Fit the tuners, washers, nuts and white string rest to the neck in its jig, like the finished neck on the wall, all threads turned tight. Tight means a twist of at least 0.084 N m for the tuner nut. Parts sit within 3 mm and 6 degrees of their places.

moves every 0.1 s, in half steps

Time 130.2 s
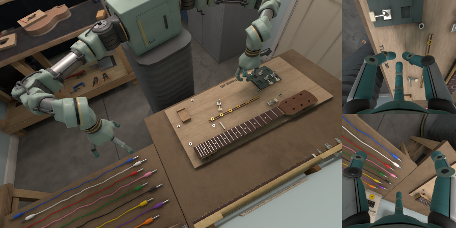C557 R420643311500600500585500553142t500418647i571541647m429541647e359594346 L566662392501600501570499428018t500517647i515492646m485492646e596605458

L396498429500570502500
L395498431500572502500
L396498429500572502500
L399498433500568502500
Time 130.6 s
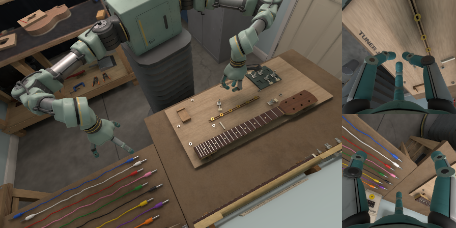C557 R420643311500600500585500553142t500418647i571541647m429541647e359594346 L548662379501600501534500406018t500517647i515492646m485492646e590604439

L405498435500564502500
L423502448498552502500
L446508465498540500500
L469512482498524500500
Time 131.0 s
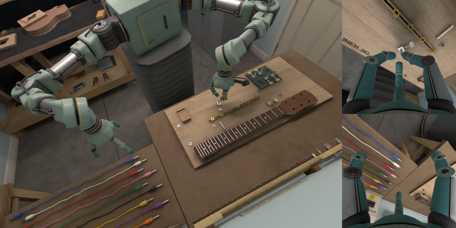C557 R420643311500600500585500553142t500418647i571541647m429541647e359594346 L535663370501600500504500400018t500517647i515492646m485492646e582603424

hold
hold
hold
hold
hold
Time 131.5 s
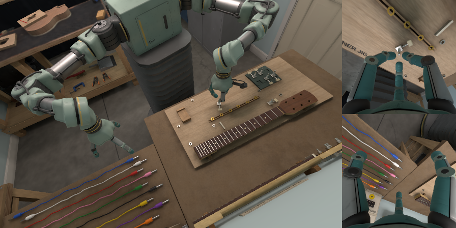C557 R420643311500600500585500553142t500418647i571541647m429541647e359594346 L534664370500600500502500400018t500517647i515492646m485492646e581603423

L500508500500502502500
L502520500
L502532502
L502534504
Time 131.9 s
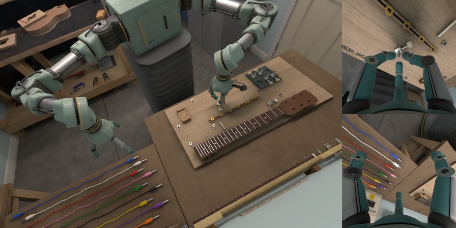C557 R420643311500600500585500553142t500418647i571541647m429541647e359594346 L535668369500600500501500400018t500517647i515492646m485492646e581605423

L502528504
L500522502
L500512502
L500506502t500496500i497502500m503501500
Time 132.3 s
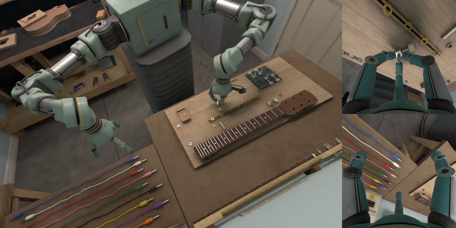C557 R420643311500600500585500553142t500418647i571541647m429541647e359594346 L535672369500600500501500400018t500517647i515492646m485492646e580608423

Lt500495500i496502500m504502500
Lt500495500
Lt500495500i496502500m504502500
Lt500495500i496502500m504502500
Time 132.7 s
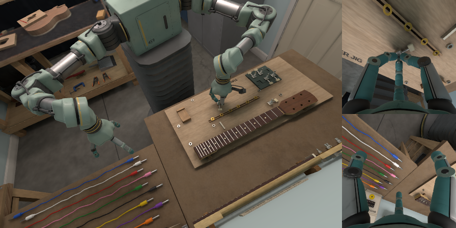C557 R420643311500600500585500553142t500418647i571541647m429541647e359594346 L535672369500600500501500400008t500511647i510494647m489494646e580609423

Lt500495500i496502500m504502500
Lt500499500i499500500m504502500
Lt500497498i496503498m504502498
Lt500494496i492505495m507504495
hold
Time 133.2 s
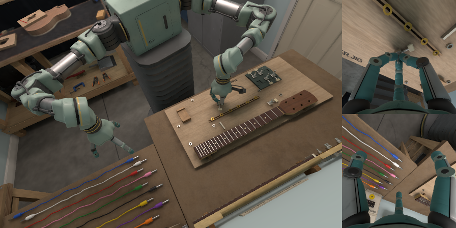C557 R420643311500600500585500553142t500418647i571541647m429541647e359594346 L535672369500600500501500400004t500509647i509495647m491495647e580608423

Lt500495498i494503496m505503497
Lt500496498
hold
hold
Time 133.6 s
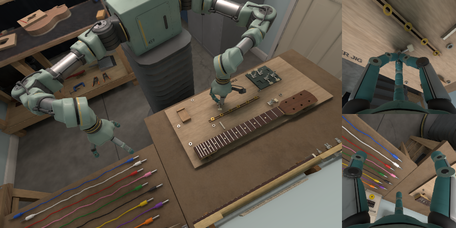C557 R420643311500600500585500553142t500418647i571541647m429541647e359594346 L535672369500600500501500400004t500509646i509495646m491495646e580608423

L502470504498498498500i494504497
L508442508496496496500m506503497
L533418522492488492500t500495498
L564420537491482490500
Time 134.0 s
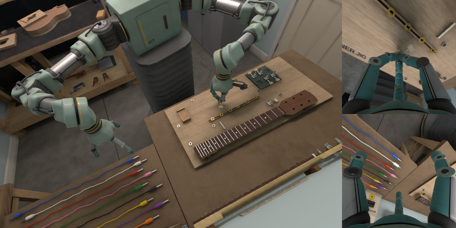C557 R420643311500600500585500553142t500418647i571541647m429541647e359594346 L536665370502600498503498400004t500509646i509495646m491495646e582604424

L595438553489478485500i493504496
L613460562487476485500t500495497m506503496
L621480566487476483500
L623492566487476483500i492504496m507504496
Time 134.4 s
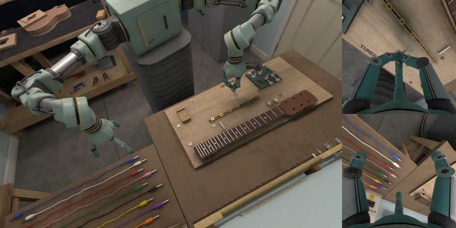C557 R420643311500600500585500553142t500418647i571541647m429541647e359594346 L554657379511599492516490402004t500508646i509495646m491495646e591597440

L621498566489476481500
L621500566489476481500
L621498566491476482500
L617502564491476482500t500494497
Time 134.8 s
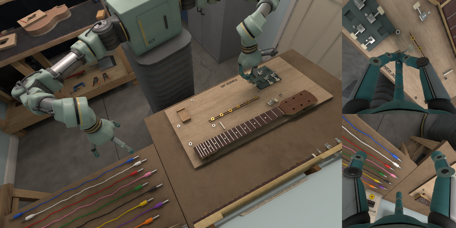C557 R420643311500600500585500553142t500418647i571541647m429541647e359594346 L575657390523597487528481406003t500508646i509495646m491495646e597596458

L597524553493480486500
L570548538495484488500
L539560522
L516554509498496496500
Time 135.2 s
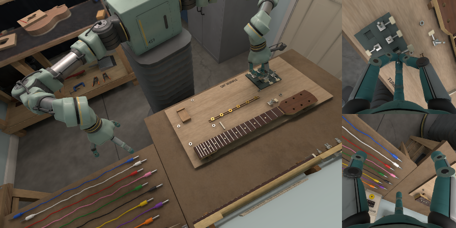C557 R420643311500600500585500553142t500418647i571541647m429541647e359594346 L590663397531594487536475410003t500508646i509495646m491495646e598599469

L502534504
L498516502
hold
hold
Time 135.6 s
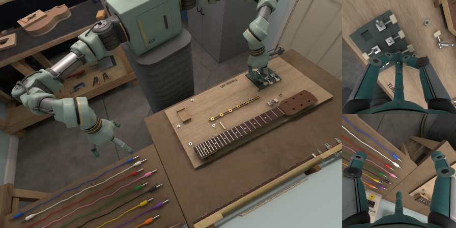C557 R420643311500600500585500553142t500418647i571541647m429541647e359594346 L590668397532594486537475410003t500508646i509495646m491495646e598602470

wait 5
L498496502
hold
hold
L498504502498500496500t500491495i488507492m512506493
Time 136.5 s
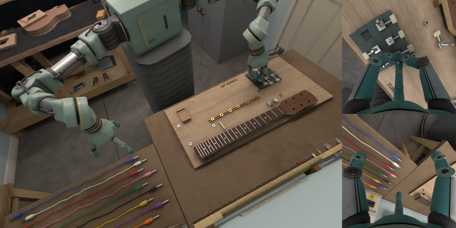C557 R420643311500600500585500553142t500418647i571541647m429541647e359594346 L590668397532594486536475410003t500508646i509495646m491495646e598602469

L498512502496498494500t500489494i484509490m515508491
L496514502t500488494
L498510502498498496500i484509490
L494504502t500489494
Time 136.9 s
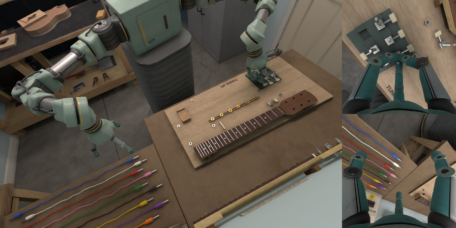C557 R420643311500600500585500553142t500418647i571541647m429541647e359594346 L590670397535593485536472411002t500507646i508495646m492495646e598603469

L492500502
L492498504500500502500
L494498506502500506500
L500498506503500512500
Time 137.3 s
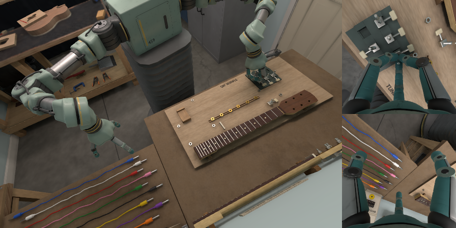C557 R420643311500600500585500553142t500418647i571541647m429541647e359594346 L588670397533593486537473411002t500507646i509495646m492495646e598603469

L504498502507500518500
L508498500509500522500
L508498498509500522500
L508500498509500522500
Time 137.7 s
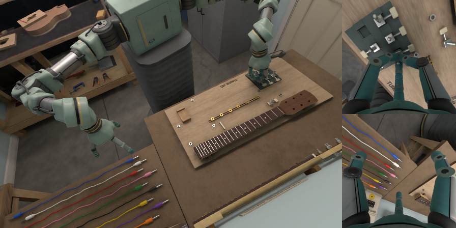C557 R420643311500600500585500553142t500418647i571541647m429541647e359594346 L589670397522597491540483410002t500507646i509495646m492495646e598603469

L510500499509500522500
L510502499509500524500
L510502499509500522500
L508502498505500516500
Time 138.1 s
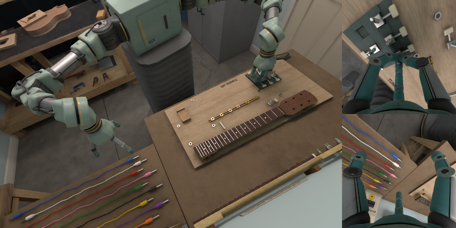C557 R420643311500600500585500553142t500418647i571541647m429541647e359594346 L591671396508600496541493409002t500507646i509495646m492495646e598603468

L504502498
hold
L500500502
Li483508490m515508490
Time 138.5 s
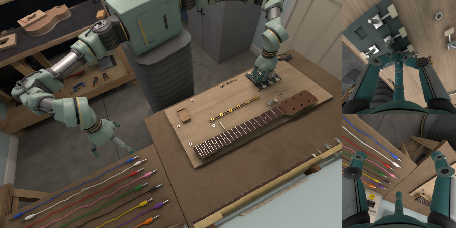C557 R420643311500600500585500553142t500418647i571541647m429541647e359594346 L591671396506600497541494409002t500507646i509495646m492495646e597603467

hold
hold
Lt500495497i491504495m508504496
Lt500499500i499500500m500500501
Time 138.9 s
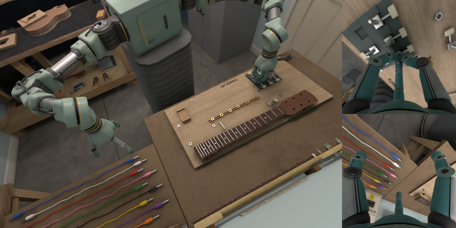C557 R420643311500600500585500553142t500418647i571541647m429541647e359594346 L591672396506600497541494409003t500508646i509495646m492495646e597603468

Lt500501500i501499500m499499500
Lt500502500i502499500m498498500
Lt500503499i503498499m497498499
hold
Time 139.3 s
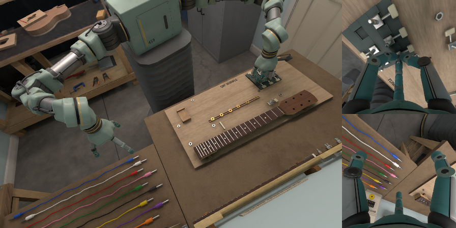C557 R420643311500600500585500553142t500418647i571541647m429541647e359594346 L591672396506600497541495409009t500511646i512493646m489494646e597603468

Lt500502500m499500500
Lt500503501m499500501
L500482502t500505501i502499501m497499501
L500458502
L501442482500510502500
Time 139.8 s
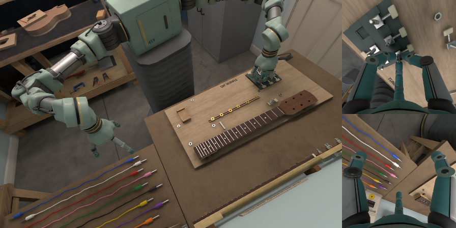C557 R420643311500600500585500553142t500418647i571541647m429541647e359594346 L591670396506600497541494409016t500516647i514492646m486493646e598602468

L505446444502526502500m499499500
L509462406504542504500
L510480378506552504500
L511490372506554506500
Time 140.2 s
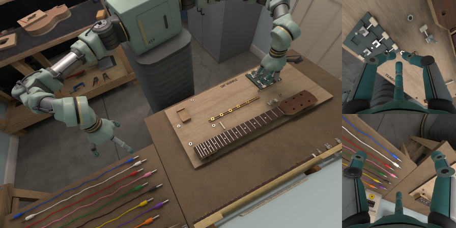C557 R420643311500600500585500553142t500418647i571541647m429541647e359594346 L593662383503600498523497403017t500517647i514492646m486492646e596598455

L508496376504554504500
L507500398502546504500
L506508430502534502500
L504512462500520500500
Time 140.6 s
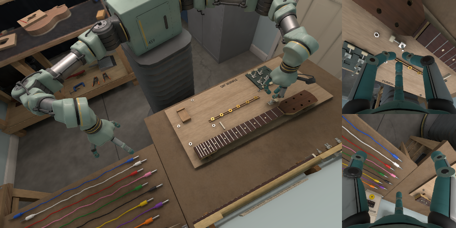C557 R420643311500600500585500553142t500418647i571541647m429541647e359594346 L594663364500600500495500400017t500517647i514492646m486492646e589597435

L503508484
hold
hold
L500498504500500500500
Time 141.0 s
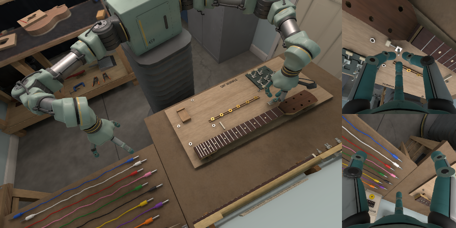C557 R420643311500600500585500553142t500418647i571541647m429541647e359594346 L594664362500600500491500400017t500517647i514492646m486492646e587597432

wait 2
L500510504500504500500
L500520506
L500532506500504500500
L500532504
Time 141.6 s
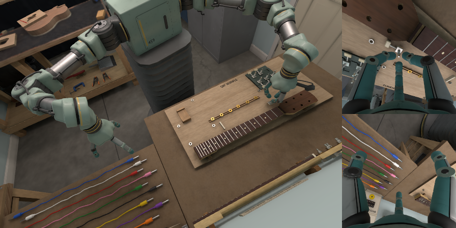C557 R420643311500600500585500553142t500418647i571541647m429541647e359594346 L594667362500600500489500401017t500517647i514492646m486492646e587599432

L500530504
L500522504
L500512502
L500504502t500495500i497502500m503502500
